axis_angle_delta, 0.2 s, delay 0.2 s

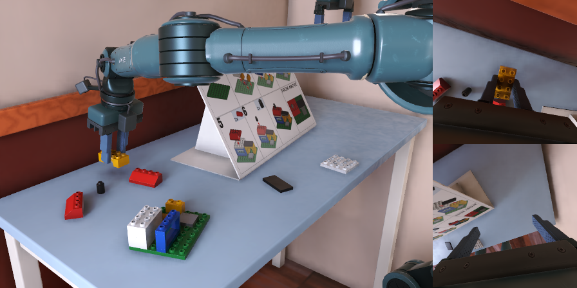R 539 -238 245, -1 1 -100, 0 -100 -1, 110. L 613 409 44, 21 5 -98, 24 -97 0, 31. Base. Camera -191 785 414, 71 -59 -37, -64 -77 0

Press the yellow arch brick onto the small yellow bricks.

right position: 0.0 0.0 0.0
left position: -8.4 0.5 2.5; rotation: -0.01 0.00 -1.00 25.4; gripper: 0.0
base: 0.0 0.0 0.0
